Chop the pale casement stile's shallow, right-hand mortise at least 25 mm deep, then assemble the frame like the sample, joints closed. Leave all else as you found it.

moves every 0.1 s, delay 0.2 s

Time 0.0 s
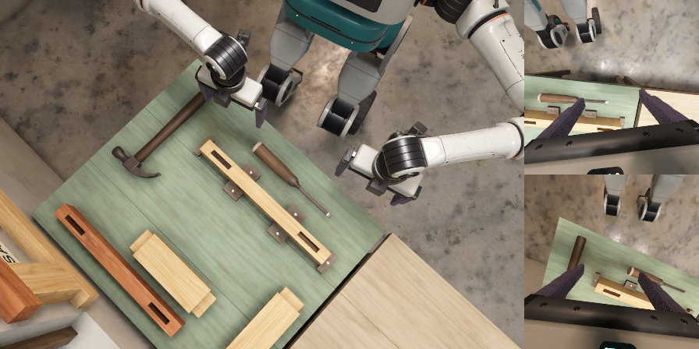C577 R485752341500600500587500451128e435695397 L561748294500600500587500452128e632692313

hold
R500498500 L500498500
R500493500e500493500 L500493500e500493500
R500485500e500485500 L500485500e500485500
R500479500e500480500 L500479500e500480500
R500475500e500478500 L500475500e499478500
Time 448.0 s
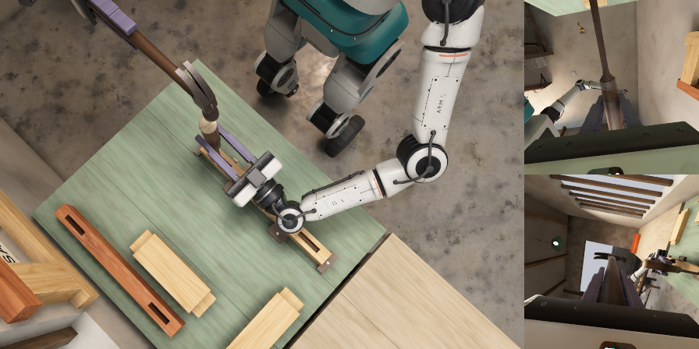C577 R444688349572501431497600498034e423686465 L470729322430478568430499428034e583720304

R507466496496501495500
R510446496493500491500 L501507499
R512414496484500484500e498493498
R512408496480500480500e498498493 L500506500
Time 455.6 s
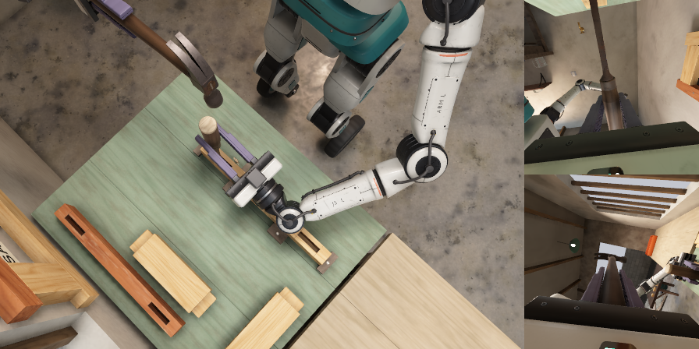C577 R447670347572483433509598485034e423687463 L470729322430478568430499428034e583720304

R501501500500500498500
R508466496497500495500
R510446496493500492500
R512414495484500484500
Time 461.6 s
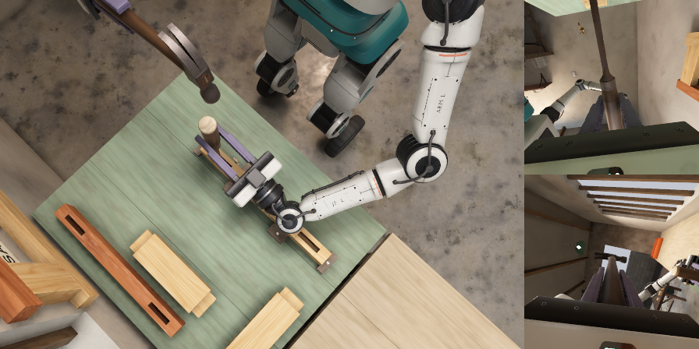C577 R448660347568468434520595475034e423687464 L470729322430478568430499428034e583720304

R479636507527501528500e500498503
R488578505515500514500e500502499
R500499500501500498500e501501502
R502453495501501496500e497486501
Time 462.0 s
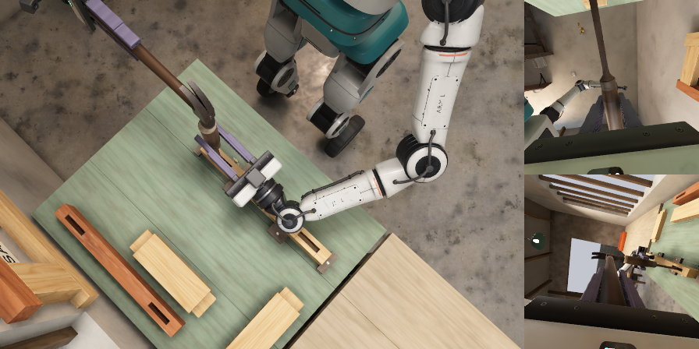C577 R442695349573503431494600498039e423685465 L470729322430479568430499428034e583720304

R499430495502500496500e495478498
R499442497500500497500e496484496
R500479500e499495499
Re500501500
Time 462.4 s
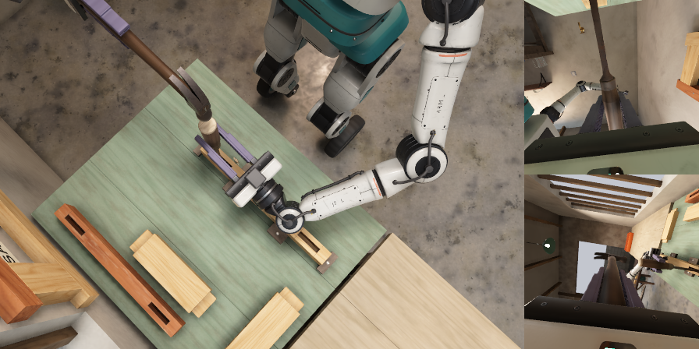C577 R442676348572498431501600499034e422683464 L470729322430478568430499428034e583720304

R499495500
hold
R502491499494500495500
R513464497482500485500
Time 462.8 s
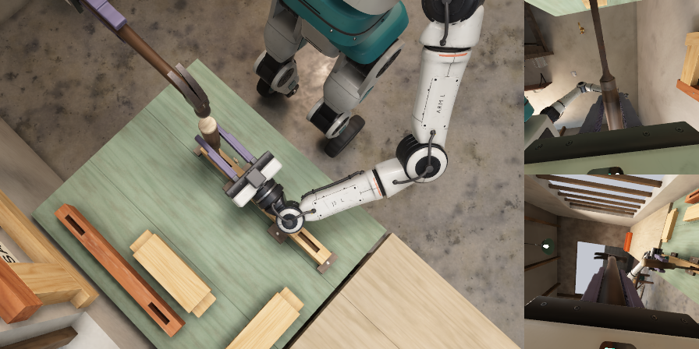C577 R442674348572500431500600501034e422680464 L470729322430478568430499428034e583720304

R521443496472500477500
R512471499483500486500
R498524501502499502500
R486595504520500520500
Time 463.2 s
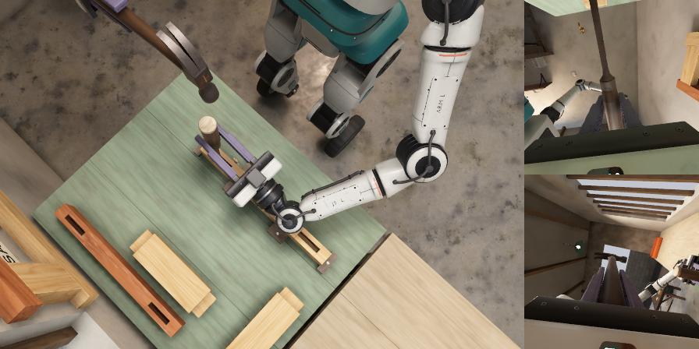C577 R448659347568468435520595475034e423687463 L470729322430478568430499428034e583720304

R480634508527501528500
R488577506515501514500
R501500500502501500500
R507466496499500497500
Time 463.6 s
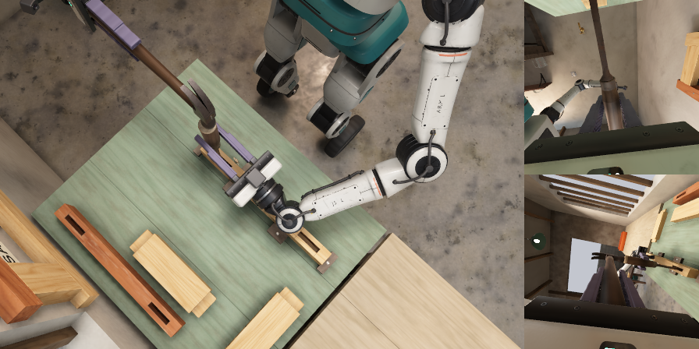C577 R442695349572502431495600498039e423687464 L470729322430479568430499428035e583720304

R509447495493500493500 L501506499
R512415495484500484500e498496496
R512407497480500479500
R506451499489500489500
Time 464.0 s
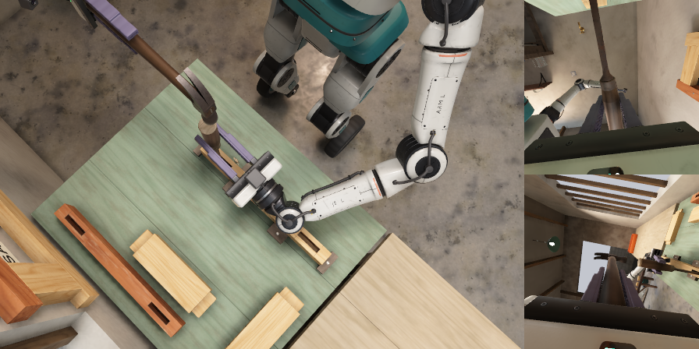C577 R445679348571489431505599490034e423688465 L470729322430478568430499428034e583720304

R497518501503499503500
R485596503519500520500
R479635507527501528500
R488579506515500514500
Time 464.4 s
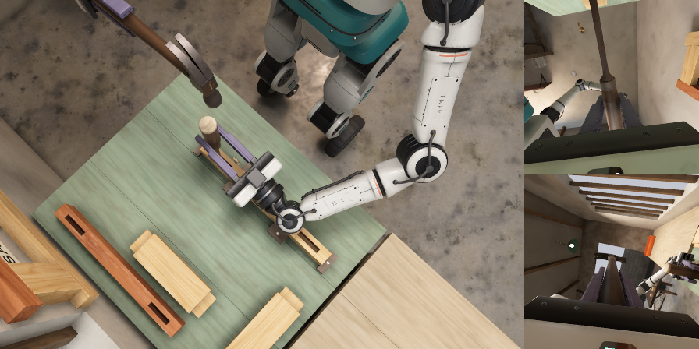C577 R447670347572484432509599486034e423687464 L470729322430478568430499428034e583720304

R500500501501500499500
R502453495502501497500e496482501
R498431495503500496500e494473498
R498443498e496483496
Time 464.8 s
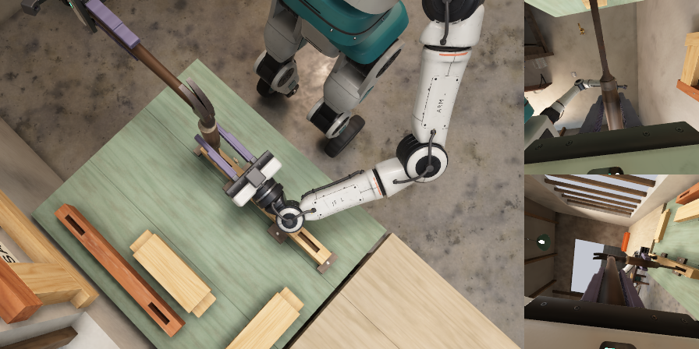C577 R443691349572500431498600498034e424689464 L470729322430479568430499428034e583720304

R500479499499500498500e499495499
hold
hold
R513463497481500484500
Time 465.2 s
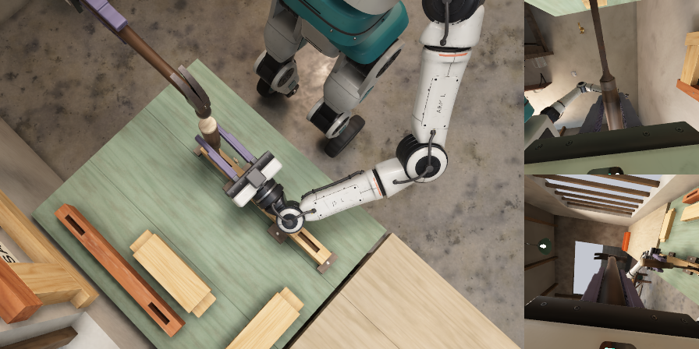C577 R442675348572503431498600502034e422681464 L470729322430479568430499428034e583720304

R521438495470500475500
R512466498481500484500
R499525501502500502500
R486595504520500520500
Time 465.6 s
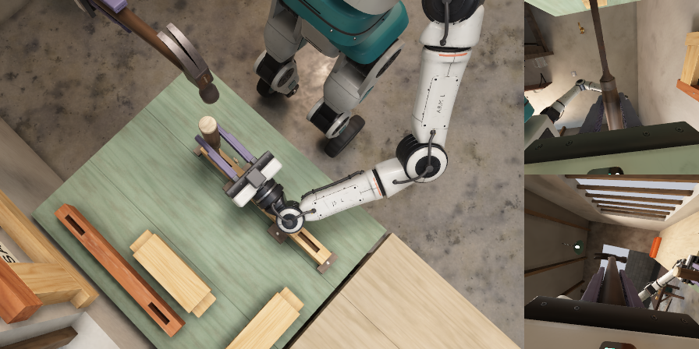C577 R448659346569469434520595476034e423687463 L470729322430478568430499428034e583720304

R479635508527500528500
R487577506514500514500
R502501500500501498500e500497503
R508465496497501495500e498489504
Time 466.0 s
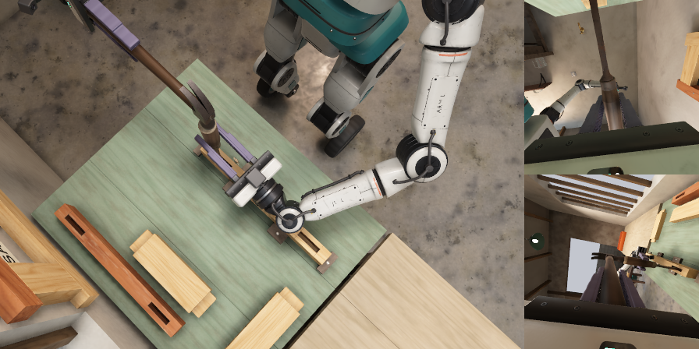C577 R442695349573502431495600498040e423689463 L470729322430479568430499428034e583720304

R510446496493500492500e498492501
R512415495484500485500e499499497
R512407496480500480500e500506493 L501507500
R506451499488499488500e500505494
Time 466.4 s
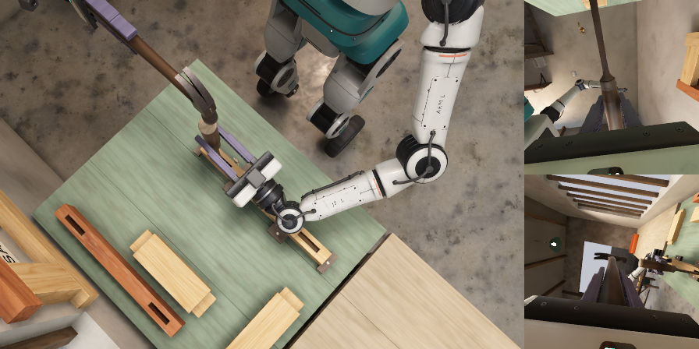C577 R445678347571488431506599489034e423687464 L470729322430478568430499428034e583720304

R497519501503499502500e500500500
R485597503520500520500e500495505
R478635507527501529500e500497503 L500506500
R487578506514501514500e501503502 L500507500
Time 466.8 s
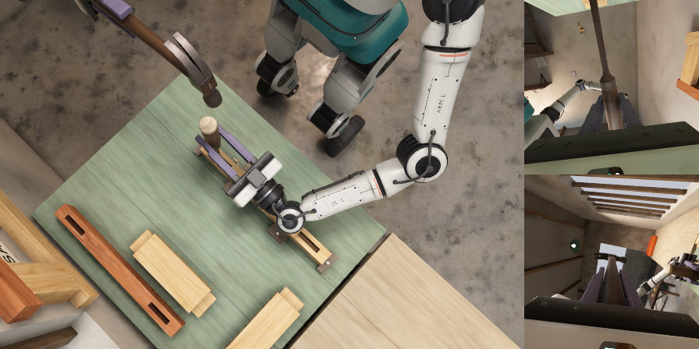C577 R447670347572482432510598485034e423686463 L470729322430478568430499428034e583720304

R501500500503500500500e501501502
R503453496504500499500
R500431495503500497500
R499443498
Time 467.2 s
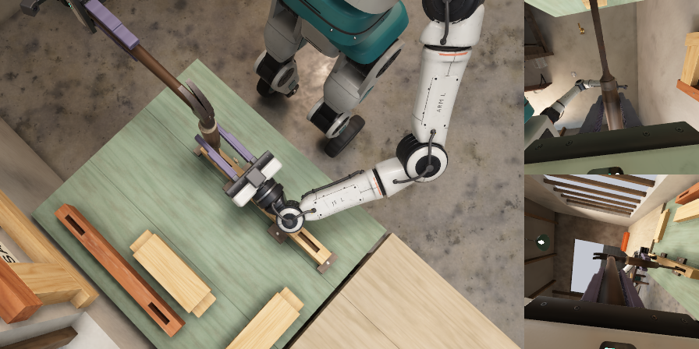C577 R443688348573502431497600500034e423685464 L470729322430479568430499428034e583720304

R500479500499500498500 L500506500
L500506500
hold
R502490499493500494500
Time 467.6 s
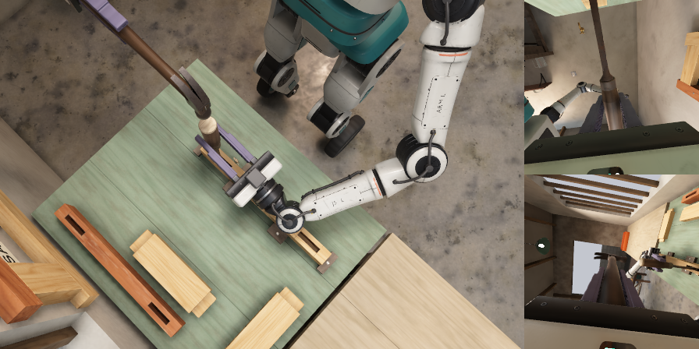C577 R442675348572504431497600503034e422681463 L470729322430479568430499428034e582720304

R513463498481500483500
R521442498472500476500
R513471500
R499524502501500502500
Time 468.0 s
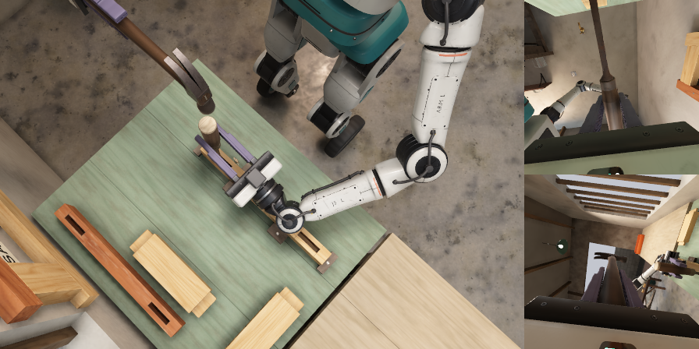C577 R446664347571481432512598485034e422684464 L470729322430479568430499428034e583720304

R485595504520500520500e499489508
R479634507528501529500e498489504
R488577506515500515500e500500501 L500507500
R501501501499500498500e501502502
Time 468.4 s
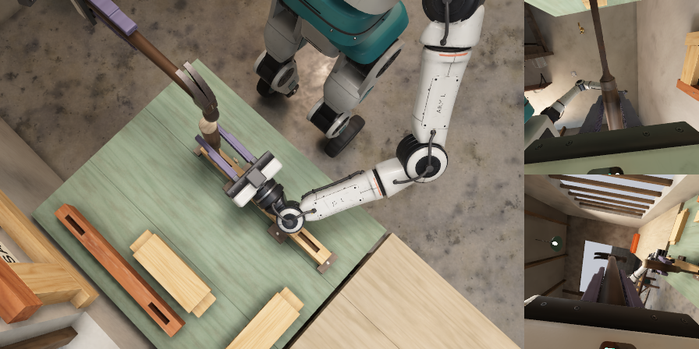C577 R443693349572506431493600500037e423685464 L470729322430479568430499428034e583720304

R507466496496501494500e500497503
R510447495493500491500e500496503
R513415495484500484500e499500496
R512407496480500480500e500506494 L501506500
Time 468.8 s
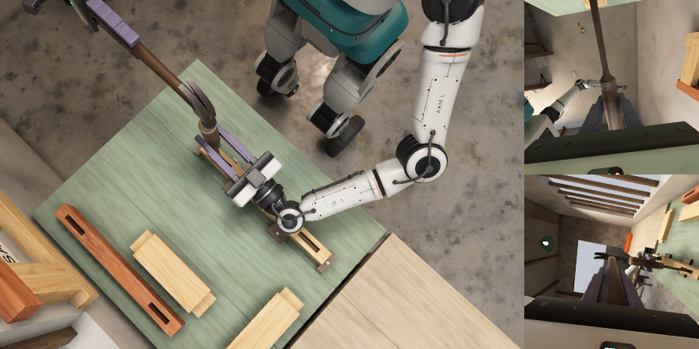C577 R444687348572495431501600494034e423687465 L470729322430479568430499428034e583720304

R505451499489499488500e500505495
R496518501503499502500e500500500
R485596503519500520500e501497506
R479635507527501529500
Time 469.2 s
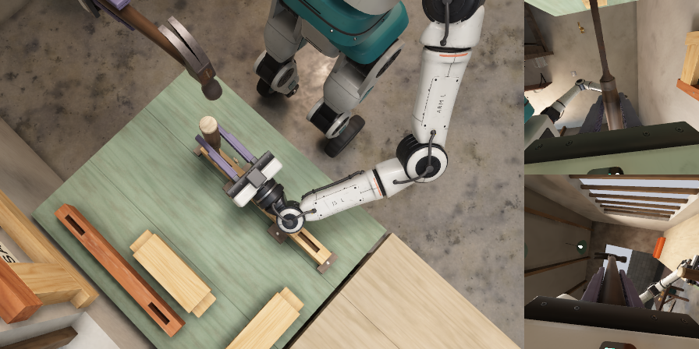C577 R448662347570472434518596478034e423687463 L470729322430478568430499428034e583720304

R488578506515500514500
R500497501501501498500
R501451496501501497500 L500501499
R498429496501500496500 L501502499
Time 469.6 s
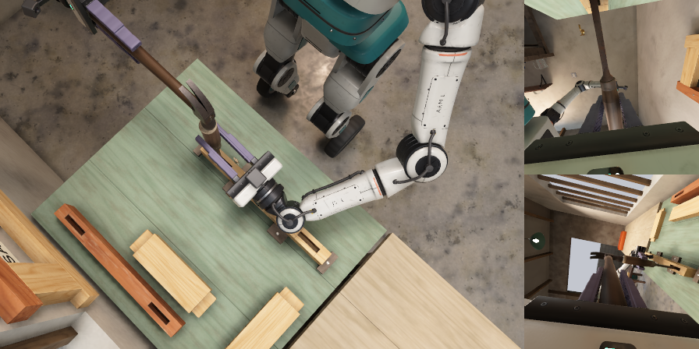C577 R443695349573502431496600498036e423687464 L470731322430480568430499428035e583720304

R499443498499500496500 L500503500
R500480500 L500504501
hold
hold
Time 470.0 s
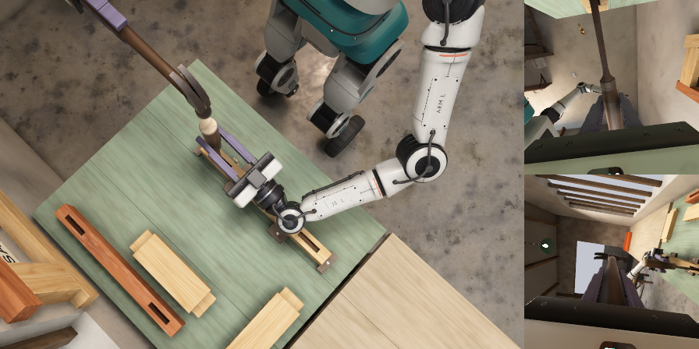C577 R443674348572502431499600501034e422682464 L470731322430479568430500428034e582720304

R513466498481500484500 L500505500
R522443497469500474500
R513471500480500483500
R498526501502500502500 L500504500
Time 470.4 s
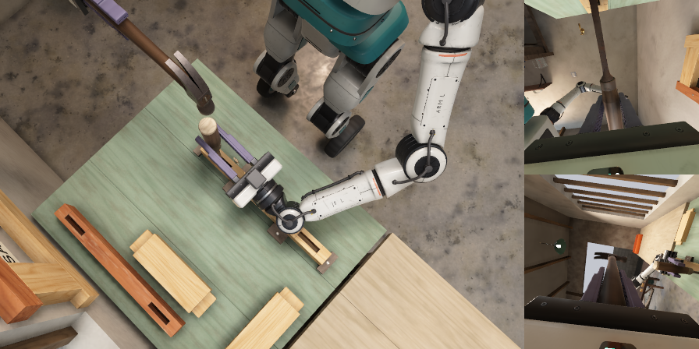C577 R446665347571481432512598484034e422684464 L470731322430479568430500428034e582720304

R486595503520500521500e499488508
R480635506527501529500e498491502
R488577506515500514500e500499501
R501500501500500498500e501502502
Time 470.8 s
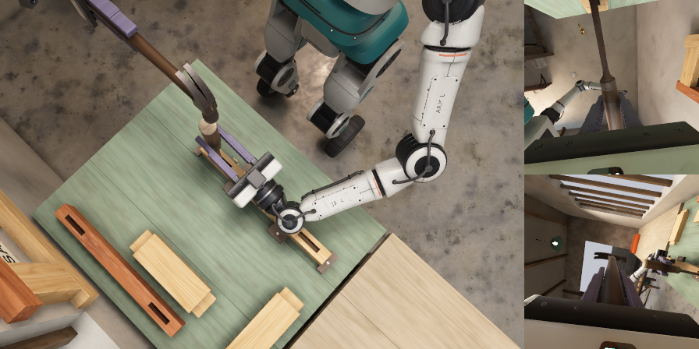C577 R444690348572501431496600497034e423687464 L470731322430479568430500428034e582720304

R508466497497500495500e500496504 L501505500
R510446496493500491500e499495502
R512414496484500484500e499499497
R512407497480500480500e500505494
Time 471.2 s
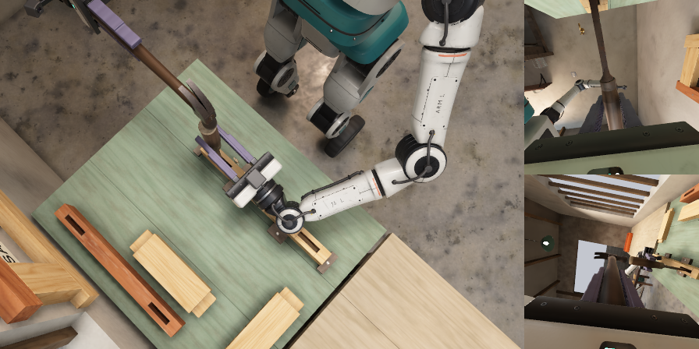C577 R445684348572491431504600491034e423687465 L470731322430479568430499428034e582721304

R506451499489500489500e500505495 L500504500
R497519501503499503500e501501502 L500505500
R485597503519500520500e500496504
R478635506527501528500e500498502
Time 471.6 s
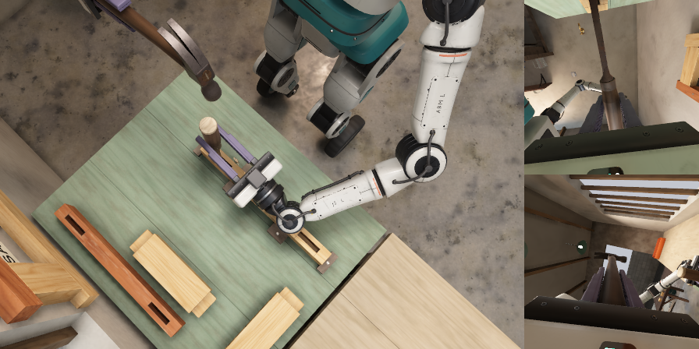C577 R448663347570472434517596478034e423688464 L470731322430479568430499428034e582720304

R488578505515500514500e501504500
R500499500501500498500
R502452496501501496500
R500429495502501496500
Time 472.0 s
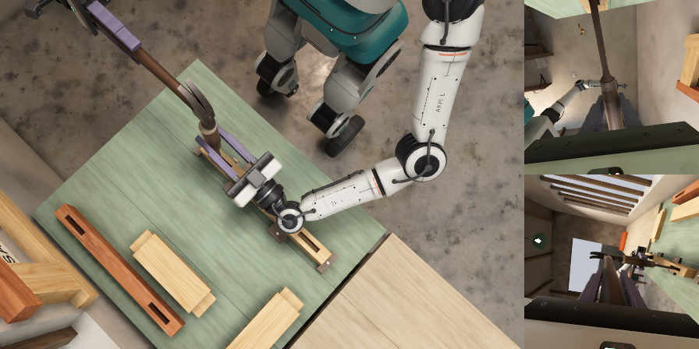C577 R442696349573500431497600497036e423688464 L470731322430479568430499428034e582720304

R499443498
R500479500
L500506500
R500495499496499496500
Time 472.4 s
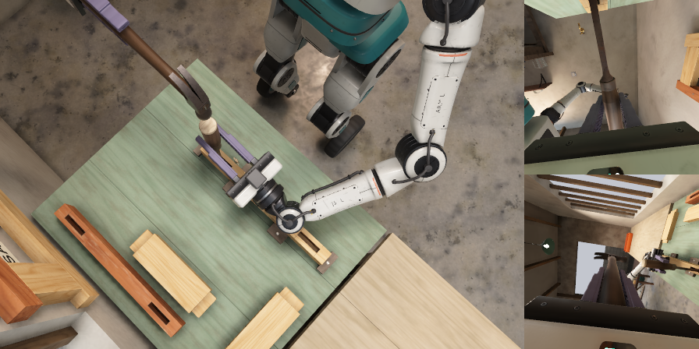C577 R443676348572501430499600500034e422683464 L470731322430479568430499428034e582720304

hold
hold
R511466499482501484500
R519442501470501474500 L501505500
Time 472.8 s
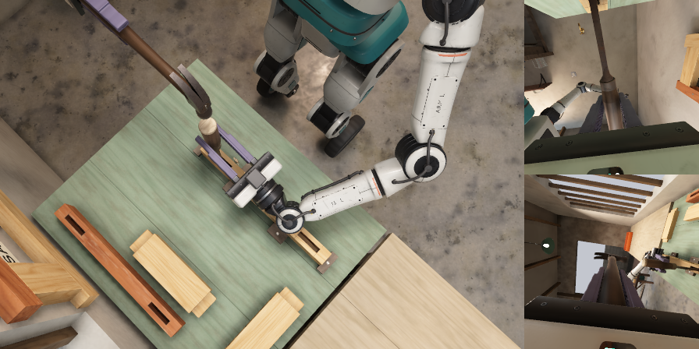C577 R443675348573500431500600500034e422682463 L470731322430479568430499428034e582720304

R511470503
R498525502502500502500
R487594502520500521500e498487506
R481634506527500529500e498490502
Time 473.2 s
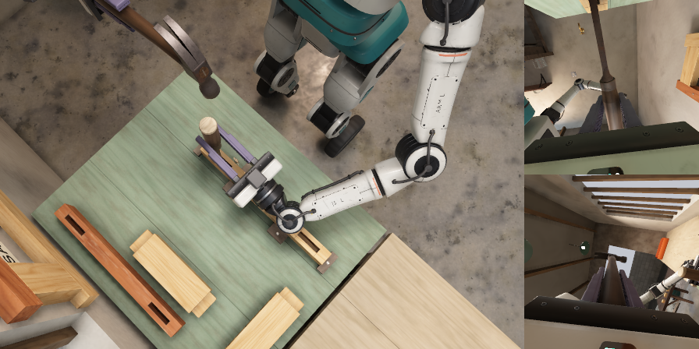C577 R447668348570474433517596479034e424690464 L470731322430479568430499428034e582720304

R488577505514500514500 L500506500
R501500500502501499500
R507466497499501497500
R509446497493500493500 L501505499
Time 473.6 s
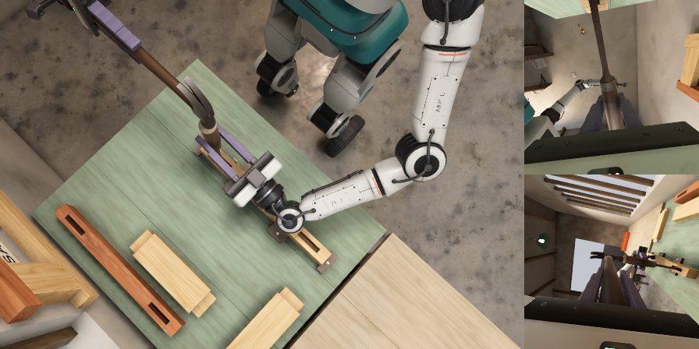C577 R442697350572498431498600495036e424689464 L470731322430479568430499428034e582720304

R511415496484500484500
R511407497480500480500
R505451499489500488500
R497518501503499502500
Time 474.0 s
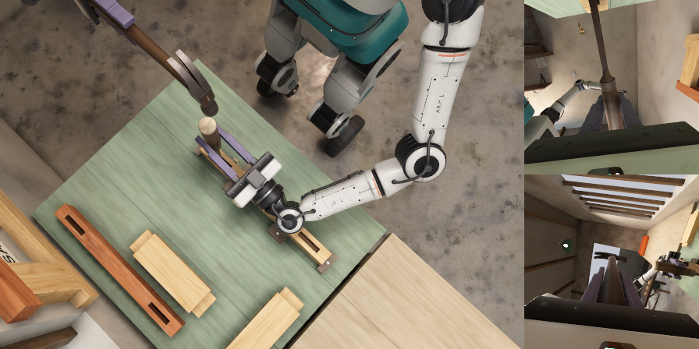C577 R447669348570477432514597481034e424688465 L470731322430479568430499428034e582720304

R486597502519500520500 L500506500
R480636505527501529500
R489578505515500514500
R501500501501500498500e499497500
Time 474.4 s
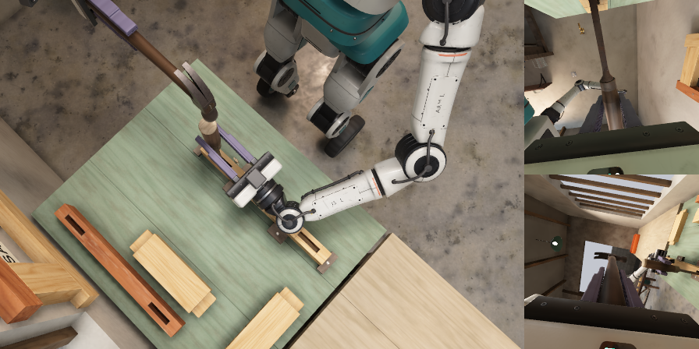C577 R444690349572501430496600498034e423687465 L470731322430479568430499428034e582720304

R502451495502501497500
R498428493504500498500
R498441497500500498500
R499479499
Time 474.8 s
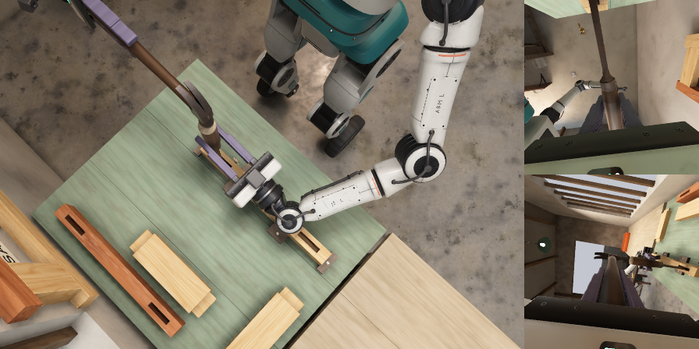C577 R442684348572500430499600499034e423687465 L470731322430479568430500428034e582720304

R499496499
R500495500496500496500
R501496500
hold
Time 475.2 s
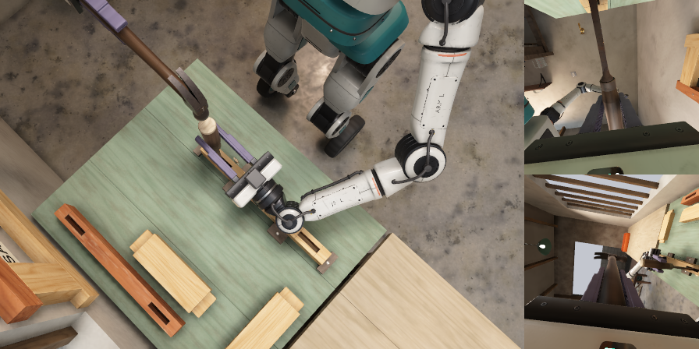C577 R442675348572502430499600501034e422682464 L470731322430479568430499428034e582720304

R500497499497500497500
R500497500
R507480499489499490500
R518449499474499478500
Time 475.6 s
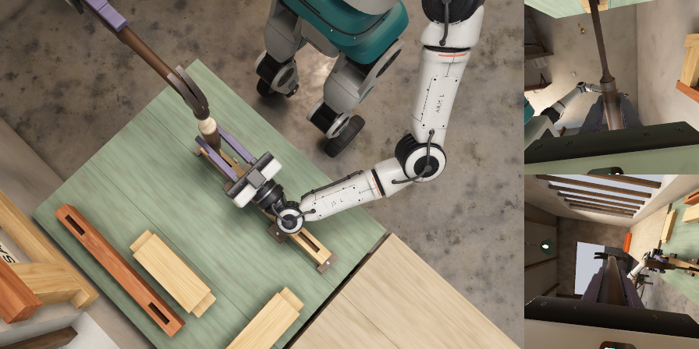C577 R442675348572500430500600500034e422682464 L470731322430479568430499428034e582720304

R517454500475500479500
R504495502492500493500
R492560502511500512500
R482627504526500527500e499489506
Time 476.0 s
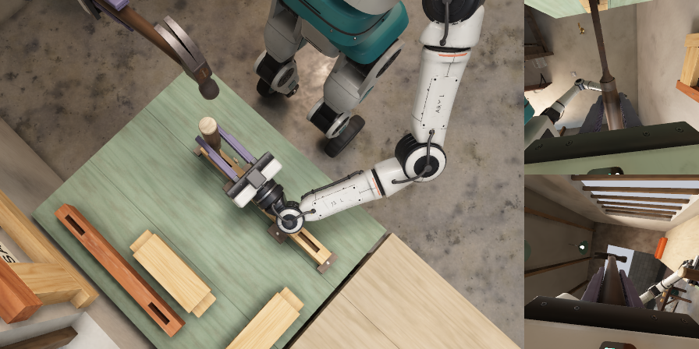C577 R448662348568467435521595475034e424690463 L470731322430478568430499428034e582720304

R483614505523501523500e498493500
R495526503503500503500e501501502
R505483499500501497500e500497504
R508458496497500495500e499492504
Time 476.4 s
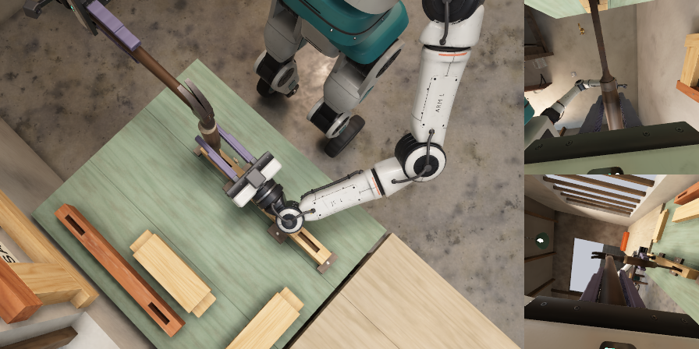C577 R442697350573499431497600495037e423688464 L470731322430479568430499428034e582720304

R511428496489500488500e499496501
R512404496481500482500e500503497
R509425499484500484500e500505495
R501482501495499494500e501505498
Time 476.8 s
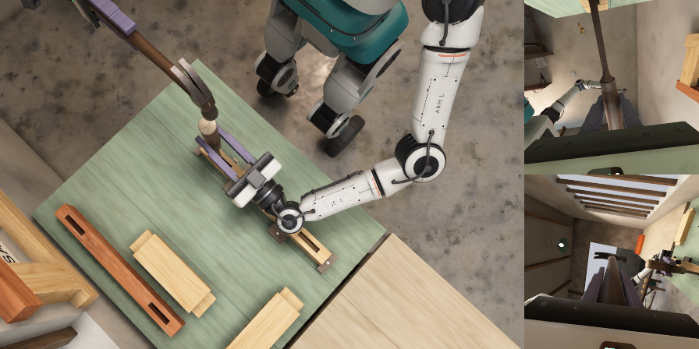C577 R446674348571481432511598484034e424688465 L470731322430478568430499428034e582721304

R491560501511500511500
R481629503526500527500
R482615505523500523500
R496527502503500503500
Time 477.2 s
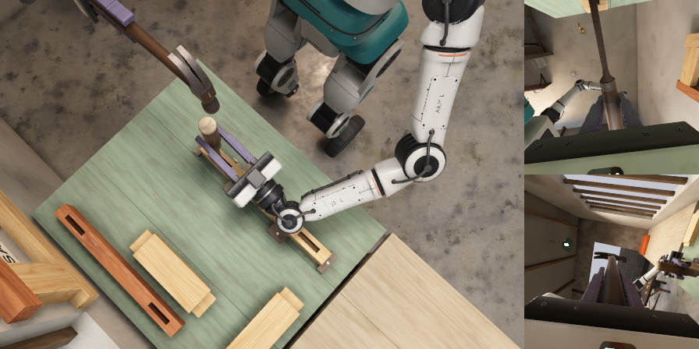C577 R444691349572502431496600498034e423687465 L470731322430478568430499428034e582721304

R503476498502501498500
R501436495504501498500
R499430496502500497500e494473499
R499461499e496484497
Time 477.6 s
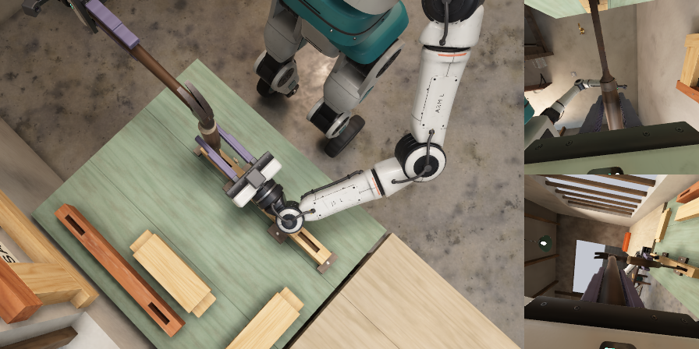C577 R442684348572500431499600499034e423686464 L470731322430478568430500428034e582721304

R499489499e499496499
Re500502499
R500495500496500497500
hold
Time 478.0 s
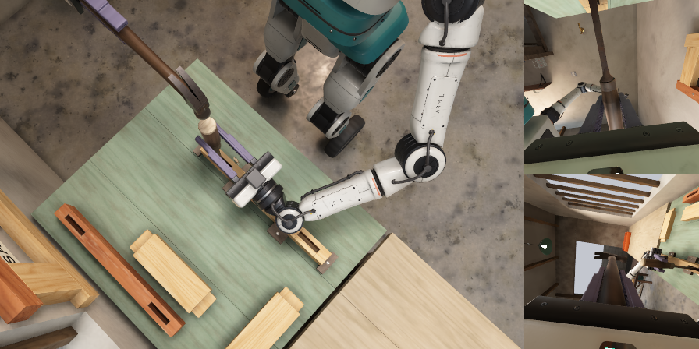C577 R442676348572502431499600502034e422681464 L470731322430478568430499428034e582721304

hold
R513466498482500484500
R521442499469500474500
R512469502480500483500
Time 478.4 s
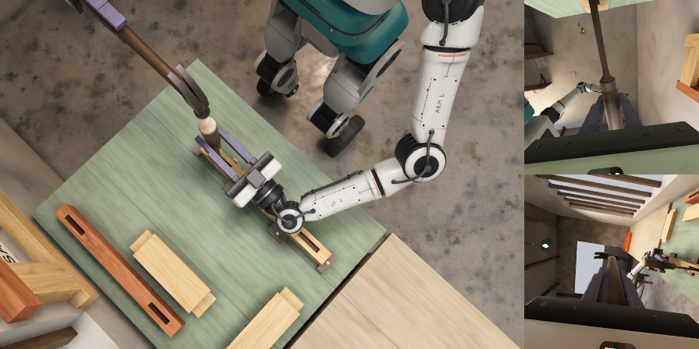C577 R444670348572489431507599491034e423684464 L470731322430478568430499428034e582721304

R499525502502500502500
R487595502520500521500
R481634505527501528500
R489577504515500514500
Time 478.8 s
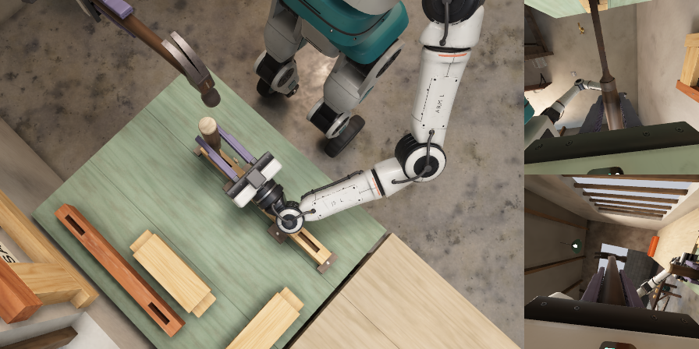C577 R447672348571480433511598483034e424689464 L470731322430478568430499428034e582721304

R501500500500500498500
R507466497497501495500e498488505
R509445497493500491500e498488504
R511414497485500485500e499497499
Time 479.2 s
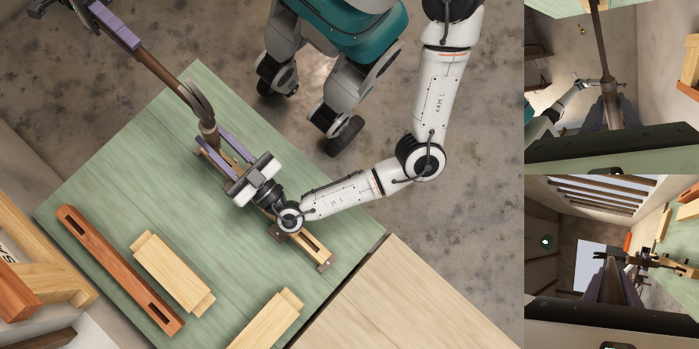C577 R443694349572496431500600494034e424691464 L470731322430478568430499428034e582720304

R512408497481500481500e500506494
R506451499489499489500e500504495
R497518501503499503500e500501499
R486597502520500520500
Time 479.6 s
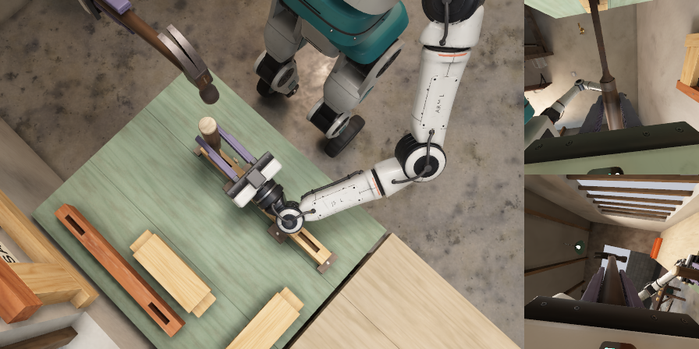C577 R448661348568468434520595475034e424688465 L470731322430478568430499428034e582721304

R479636505527501528500
R488578504514500514500
R500499500501501498500
R502451496502501497500
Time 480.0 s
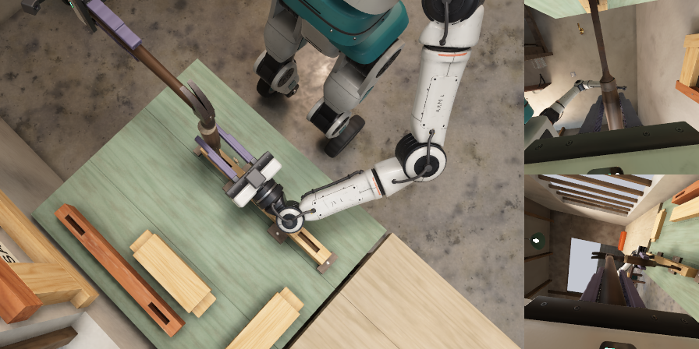C577 R442697350573503431494600498040e423688465 L470731322430479568431499428035e582720304

R500428495503500497500e493472498
R499441497e495479497
R499478499
hold
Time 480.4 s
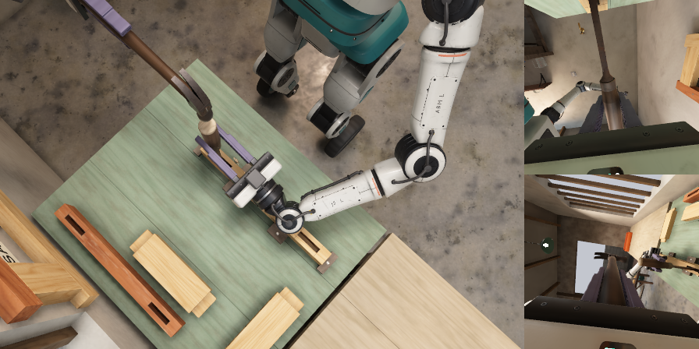C577 R443677348573500431500600499034e423684464 L470731322430478568430499428034e582721304

R500495500496500496500
hold
hold
R510465498481500484500
